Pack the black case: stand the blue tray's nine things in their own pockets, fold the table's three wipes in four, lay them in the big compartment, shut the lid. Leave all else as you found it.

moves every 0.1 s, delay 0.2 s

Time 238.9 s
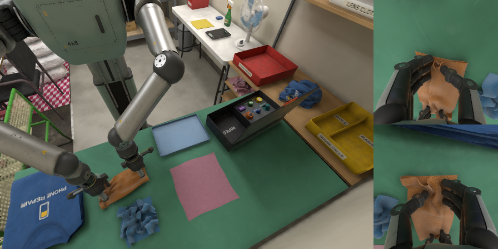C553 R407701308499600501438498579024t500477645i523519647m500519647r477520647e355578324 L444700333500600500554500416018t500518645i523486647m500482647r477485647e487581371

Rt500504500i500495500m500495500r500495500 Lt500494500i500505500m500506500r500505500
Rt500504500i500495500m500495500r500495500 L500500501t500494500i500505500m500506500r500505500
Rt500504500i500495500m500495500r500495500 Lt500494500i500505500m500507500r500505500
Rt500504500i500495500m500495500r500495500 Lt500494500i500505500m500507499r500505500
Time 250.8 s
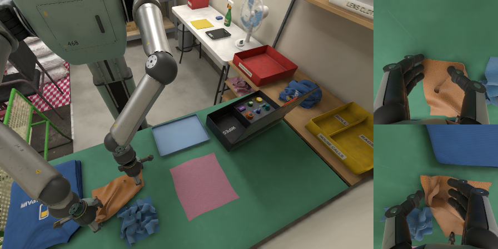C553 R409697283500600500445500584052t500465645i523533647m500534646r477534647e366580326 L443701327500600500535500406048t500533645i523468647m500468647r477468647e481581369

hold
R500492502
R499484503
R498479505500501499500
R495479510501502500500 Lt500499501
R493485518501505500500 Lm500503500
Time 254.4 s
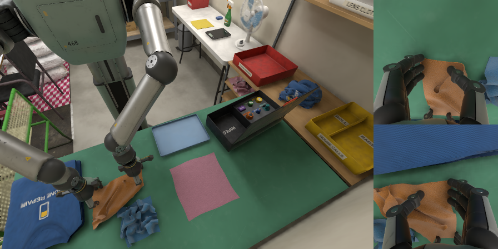C553 R399701304499600502464498593048t500467645i523532647m500532646r477532647e346580324 L443701327500600500535500406047t500533645i523468647m500468646r477468647e481581369

Rt500499500
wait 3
Rt500503500i500497500m500497500r500496500 Lt500496500i500504500m500503500r500504500
Rt500505500i500495500m500495500r500495500 Lt500495500i500505500m500505500r500506500
L500501502i500505500
R500502501i500495500m500495500r500495500 Lt500494500i500505500m500505500
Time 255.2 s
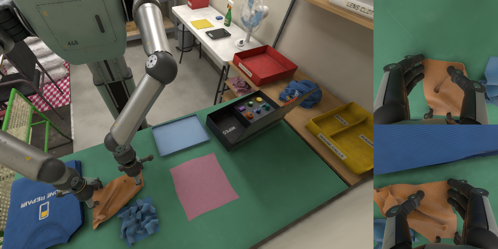C553 R399701304500600501464498593046t500467645i523531647m500530646r477531647e346580324 L443701327500600500535500406045t500533645i523471647m500470646r477469647e481581369

Rt500505500i500495500m500495500r500494500 L500502501t500500499i500505500m500505500r500506500
Rt500501500i500495500m500495500 Li500505500
R500501502t500499500i500495500m500495500 Li500505500m500504500r500501499
Ri500495500m500495500r500494499 Li500505500m500504500
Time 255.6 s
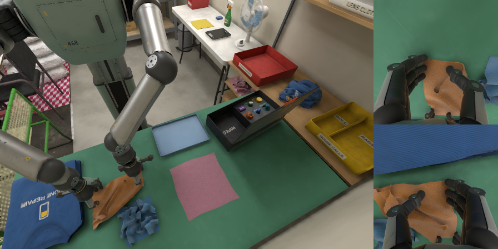C553 R399701304500600501464499593039t500469645i523526647m500526646r477529647e346580324 L443701327500600500535500406038t500531645i523476647m500475646r477471647e481581369

R500502501i500495500m500495500r500494499 Li500505500m500504500
Ri500495500m500495500r500494499 L500502501i500505500m500505500
Ri500495500m500495500r500495500 Li500505500
Ri500494500m500495500r500495500 Lt500501501i500505500m500501500
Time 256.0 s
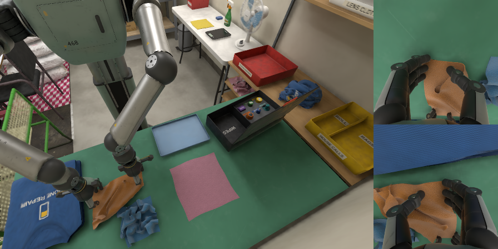C553 R399701304500600502464498593035t500468645i523521647m500520647r477524647e346580324 L442701327500600500535501406037t500532644i523481647m500477647r477472646e481581369

Rm500495500r500495500 Li500505500r500499501
Ri500499499m500495500r500495500 Li500505500
Rm500495500r500495500 Li500505500
Rm500495500r500495500 Lt500501500i500505500
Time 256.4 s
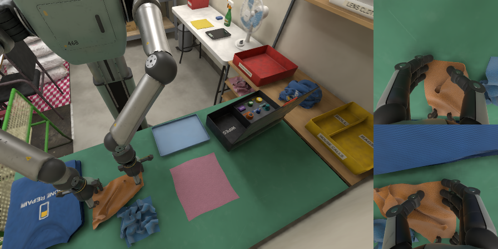C553 R399701304499600502464498593030t500467645i523520647m500515647r477518647e347581324 L442701327500600500535500406037t500532645i523488647m500477647r477471647e481581369

Rm500495500r500495500 Li500505500
Rm500494500r500495500 Li500505500
Rm500499499r500494500 Li500506500
Rr500494500 Li500506500
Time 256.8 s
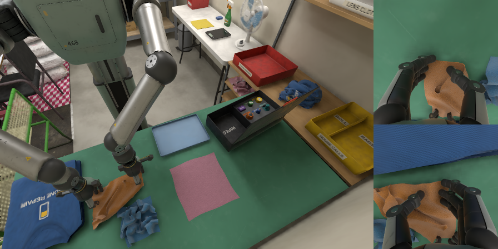C553 R399701305499600502464498593028t500467645i523519646m500513647r477514647e347580324 L442701327500600500535500406037t500532645i523493647m500477647r477471647e481581369

R501501500r500494500 Li500503499r500501499
Rt500502500m500498500r500498499 Lt500495499m500503499r500504499
Rt500507499i500498500m500496499r500496498 Lt500491498i500503498m500505499r500506499
R500502500t500511498i500495499m500494499r500493497 Lt500487498i500504498m500507499r500507499
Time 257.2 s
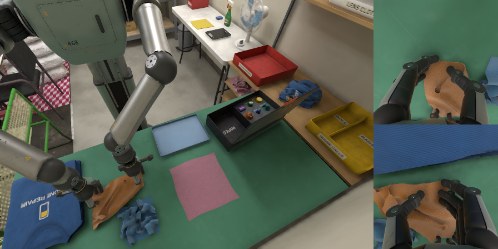C553 R399701305499600502464498593027t500467645i523519646m500512646r477512648e346580324 L442701327500600500535500406037t500532645i523498647m500477647r477472647e481581369

Rt500512497i500494498m500494498r500493497 Lm500507499
Rt500511497i500494498m500495498r500494498 Lt500491498i500504498m500508498r500505499
Rt500509498i500495499m500495499r500495499 Lt500493498i500504499m500509498r500505499
R500501502t500507499 Li500504500m500509499
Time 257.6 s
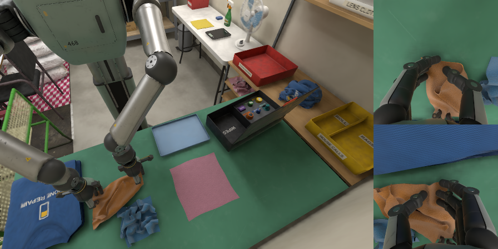C553 R399702304500600502464498593014t500475643i523515645m500506645r477506645e346581324 L442701327500600501535501406025t500522643i523501645m500479646r477478646e481581369

Ri500497500m500496500r500497500 Lt500496500i500503500r500504500
R501501500t500504500i500496500m500496500r500497500 L501501500t500497500m500506500r500504500
Rt500504499i500496500m500495499r500496500 L501502500t500497500r500504500
Rm500495499 Lt500497499m500506499r500504499
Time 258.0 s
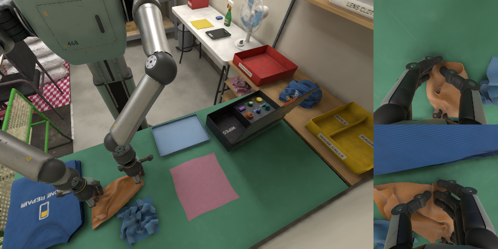C553 R398702305499600502464498593003t500483642i523511645m500503645r477502644e346581324 L442701328500600501535501406013t500516642i523505644m500485645r477482645e481581369

Rt500504500i500496500m500494499r500496500 Lt500497500m500506499
R501502499 Lr500503500
Rt500504499r500497499 Lt500498500m500506499r500503500
Rt500505498i500497499m500492498r500497499 Lt500498500
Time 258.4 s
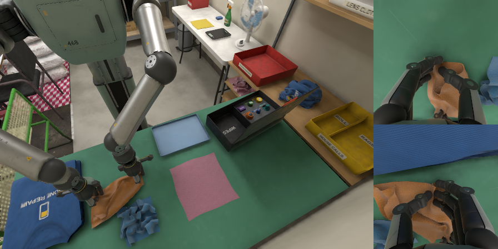C553 R398702305499600502464498593000t500485642i523507645m500503645r477498645e347581324 L442701328500600501535501406009t500513641i523506644m500487645r477485645e481581369

R501502499i500497499r500497499 Lm500506499r500503499
Lm500506499
Lt500498499
R501501499i500499500 Lr500502500
Lm500506499
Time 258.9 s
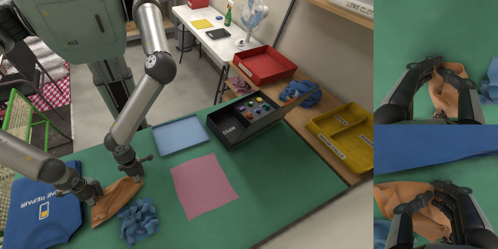C553 R398702305499600502464498593000t500485642i523504644m500502646r477495644e347581324 L442701328499600501535501406005t500512642i523506644m500489645r477487645e481581369

hold
Rm500491497 Lt500499500
L502501499
Rt500505498 Lr500501500
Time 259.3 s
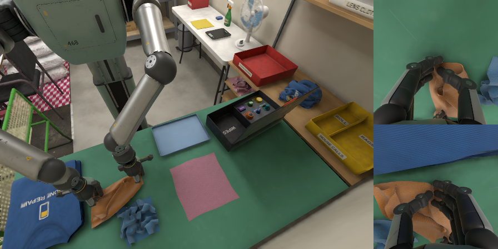C553 R398701305499600502464498593000t500485642i523503644m500503646r477495644e347581324 L442701328500600501535501406004t500511641i523506644m500489645r477488645e481581369

hold
Lt500499500m500505499r500501500
hold
Lt500498500
Lr500501500
R501501500 L501501500
R501500500 L501500500r500502500
Lm500506499
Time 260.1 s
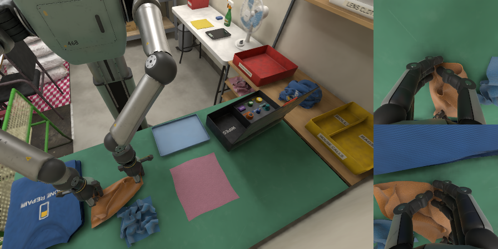C553 R398701305499600502464498593000t500485642i523503644m500502647r477495644e347581324 L442701328500600500535501406002t500510642i523506644m500490646r477489645e481581369

R501499499 L501499500t500498499
Ri500499500
R501499500 L501499501m500505498
Lt500497499
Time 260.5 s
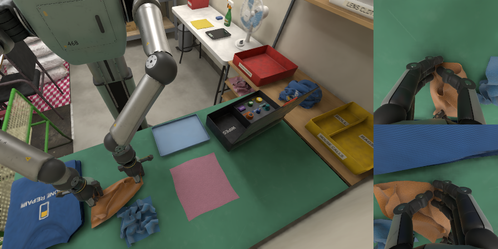C553 R399701304499600502464498593000t500485642i523503644m500502647r477495644e346580324 L442701327500600500535500406000t500510642i523506644m500492646r477490645e481581369

Rt500506498
hold
hold
Lr500501500
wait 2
R500493502 L500493501
R501485502499500500500 L500486500
R502478502 L500479500500499499500
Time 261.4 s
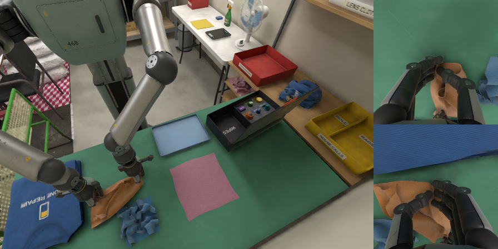C553 R399701304499600502464498593000t500485643i523502644m500502647r477494644e346580324 L443701327500600500535500406000t500510642i523506644m500492646r477491645e481581369

R502474503499500500500 L501475500
R502472503 L503472500500499500500
R503473503 L505472499
R503473504500500500500 L505473499
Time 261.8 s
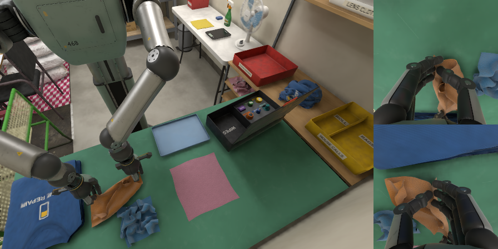C553 R399693305500600500464500593000t500485643i523502644m500502647r477494644e343575323 L442693327501600500535500406000t500510642i523506644m500492646r477491645e483575369

R503472504 L504473498
R503472502 L505473498
R503473502 L505473498
R504473501 L505474498
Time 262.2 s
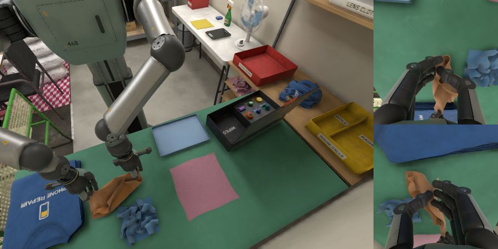C553 R400681306500600500464500593000t500485643i523502644m500502647r477494644e340568322 L444681326500600500536500407000t500510642i523506644m500492646r477491645e487567369

R505473500e502483499 L505473497
R505472499 L506473496e503480502
R505472499 L506474496
R504472499 L506473496
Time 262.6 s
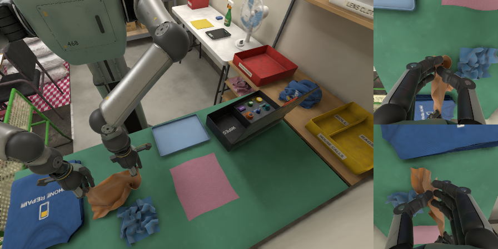C553 R402668305500600500464500593000t500485643i523502644m500502647r477494644e339560322 L447667324500600500536500407000t500510642i523506644m500492646r477491645e491557371

R504473499 L505474496
R505473499 L506473496
R505473499 L506474496
R505475499 L505476496
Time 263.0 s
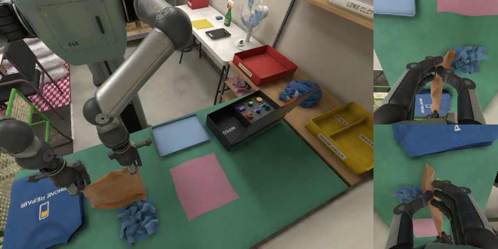C553 R404657304500600500464500593000t500485643i523502644m500502647r477494644e339555323 L449657322500600500536500407000t500510642i523506644m500492646r477491645e492552372

R504478499e506482502 L505479497
R503483499e507482502 L503483498
R502489500e506486502 L502488499
R501495501e503494501 L501495500
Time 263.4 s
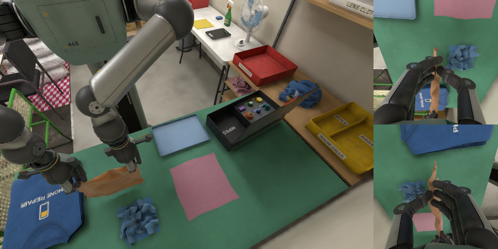C553 R406645303500600500464500593000t500485643i523502644m500502647r477494644e341546324 L451646320500600500536500407000t500510642i523506644m500492646r477491645e493544374

L501498501
hold
hold
R500499502
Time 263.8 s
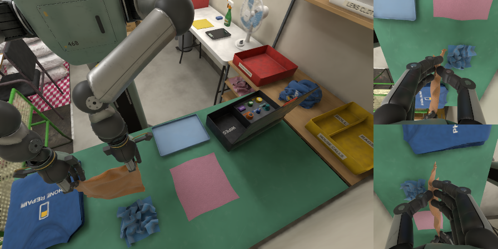C553 R406644303500600500464500593000t500485643i523502644m500502647r477494644e341544324 L452644319500600500536500407000t500510642i523506644m500492646r477491645e493544374

hold
hold
hold
hold
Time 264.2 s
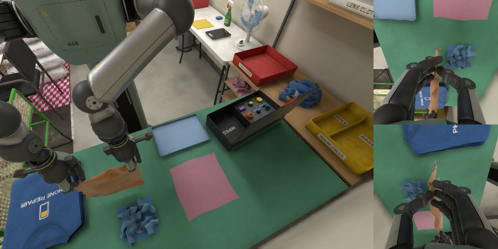C553 R406644303500600500464500593000t500485643i523502644m500502647r477494644e341544324 L452644319500600500536500407000t500510642i523506644m500492646r477491645e493544374

R501504500 L501505500
R502510499 L501511499
R502516498 L502516499
R502519498 L502519499
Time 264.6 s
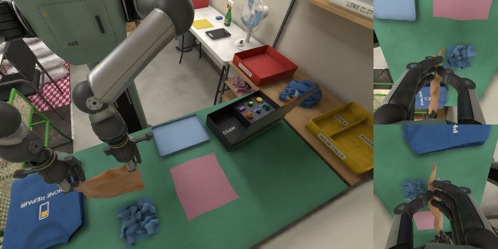C553 R406644303500600500464500593000t500486643i523502644m500502647r477494644e341545324 L452645319500600500536500407000t500510642i523506644m500492646r477491645e493544374

R500519503500500499500 L501519503
R498516508 L499517509
R496515514 L496514515499500500500
R495513518 L494513519
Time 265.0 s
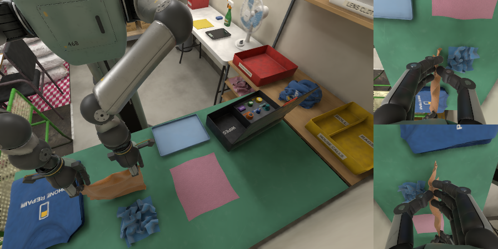C553 R407653302500600500464500593000t500486643i523502644m500502647r477494644e343550323 L453653318500600500536500407000t500510642i523506644m500492646r477491645e492549372

R494513520 L494513519
R494513519 L494513519
R494513518 L495513519
R494513518 L495513519
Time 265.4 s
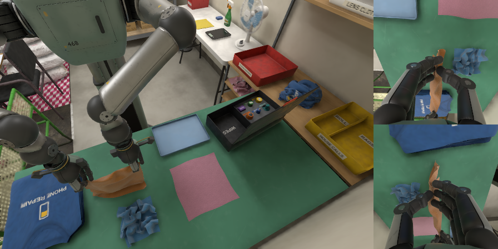C553 R404660310501600500464500593000t500486643i523502644m500502647r477494644e339554323 L450660326500600500536499407000t500510642i523506644m500492646r477491645e495554373

R494514519 L495514519
R495513519 L494514519e499507499
R495514519 L494514518
R494514517e501507500 L494514518
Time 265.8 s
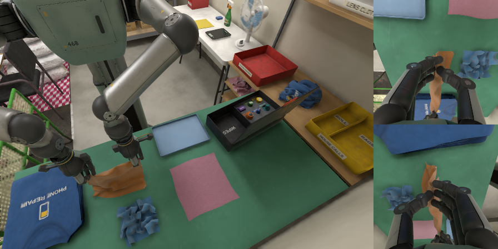C553 R401666318501600500464500593000t500486643i523502644m500502647r477494644e337558323 L447667334500600500536500407000t500510642i523506644m500492646r477491645e496558373

R494515517 L495515518
R495515517 L495515517
R495515518 L495514517
R495515517 L494515518
